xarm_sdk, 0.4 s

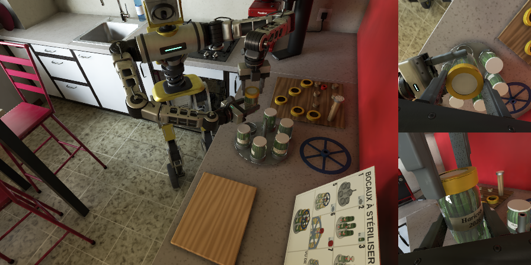R 404 248 1060, -28 95 -11, 96 28 -1, 57. L 404 245 1125, 0 0 -100, 23 97 0, 58. Base. Camera 1106 -112 1725, -68 12 -73, 27 96 -10
right.set_servo_cartesian([403.5, 247.8, 1060.0, -177.0, -83.9, 103.4])
right.set_gripper_position(440)
left.set_servo_cartesian([404.1, 245.3, 1125.4, -179.9, 0.0, 166.9])
left.set_gripper_position(449)
base.move(0.0, 0.0, 0.0)

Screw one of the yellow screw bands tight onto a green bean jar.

right.set_servo_cartesian([402.0, 247.5, 1060.7, -180.2, -83.8, 108.0])
right.set_gripper_position(734)
left.set_servo_cartesian([404.3, 245.1, 1126.0, -179.9, 0.1, 165.6])
left.set_gripper_position(346)
